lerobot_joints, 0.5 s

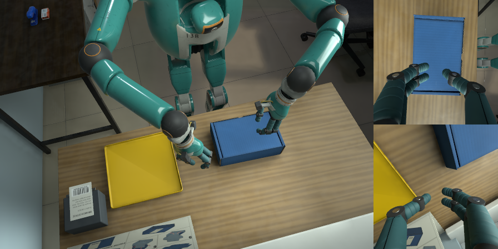R joints 87 46 -78 70 95 -68 -26, 597 -140 908, 13 20 -97, 37 90 23, 20, tips 0 -18 144, 12 20 145, -12 19 146. L joints 73 44 -53 84 87 -84 48, 521 100 924, -1 -31 -95, -100 4 0, 26, tips 0 22 146, 12 -21 147, -12 -21 146. Torso joints 481. Base. Camera 924 -196 1774, -48 5 -88, 22 97 -6
{"right_j1.pos": 87.3, "right_j2.pos": 45.8, "right_j3.pos": -77.7, "right_j4.pos": 70.3, "right_j5.pos": 94.7, "right_j6.pos": -68.4, "right_j7.pos": -26.2, "right_grip.pos": 16, "right_thumb_x.pos": 0.0, "right_thumb_y.pos": -18.2, "right_thumb_z.pos": 144.1, "right_index_x.pos": 11.5, "right_index_y.pos": 19.8, "right_index_z.pos": 145.5, "right_middle_x.pos": -11.5, "right_middle_y.pos": 18.7, "right_middle_z.pos": 145.8, "left_j1.pos": 73.2, "left_j2.pos": 44.4, "left_j3.pos": -53.0, "left_j4.pos": 83.7, "left_j5.pos": 87.3, "left_j6.pos": -84.3, "left_j7.pos": 47.8, "left_grip.pos": 20, "left_thumb_x.pos": 0.0, "left_thumb_y.pos": 21.7, "left_thumb_z.pos": 145.7, "left_index_x.pos": 11.5, "left_index_y.pos": -21.2, "left_index_z.pos": 146.7, "left_middle_x.pos": -11.5, "left_middle_y.pos": -21.1, "left_middle_z.pos": 146.4, "t1.pos": 480.7, "forward.pos": 0.0, "left.pos": 0.0, "turn_left.pos": 0.0}

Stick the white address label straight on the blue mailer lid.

{"right_j1.pos": 90.6, "right_j2.pos": 52.1, "right_j3.pos": -90.3, "right_j4.pos": 86.8, "right_j5.pos": 61.6, "right_j6.pos": -60.7, "right_j7.pos": -29.1, "right_grip.pos": 19, "right_thumb_x.pos": 0.0, "right_thumb_y.pos": -20.4, "right_thumb_z.pos": 145.0, "right_index_x.pos": 11.5, "right_index_y.pos": 19.6, "right_index_z.pos": 146.2, "right_middle_x.pos": -11.5, "right_middle_y.pos": 19.3, "right_middle_z.pos": 146.5, "left_j1.pos": 72.6, "left_j2.pos": 45.0, "left_j3.pos": -50.1, "left_j4.pos": 78.5, "left_j5.pos": 91.2, "left_j6.pos": -83.2, "left_j7.pos": 41.3, "left_grip.pos": 12, "left_thumb_x.pos": 0.0, "left_thumb_y.pos": 17.0, "left_thumb_z.pos": 144.7, "left_index_x.pos": 11.5, "left_index_y.pos": -17.4, "left_index_z.pos": 146.2, "left_middle_x.pos": -11.5, "left_middle_y.pos": -16.8, "left_middle_z.pos": 146.0, "t1.pos": 480.8, "forward.pos": 0.1, "left.pos": 0.0, "turn_left.pos": 0.0}
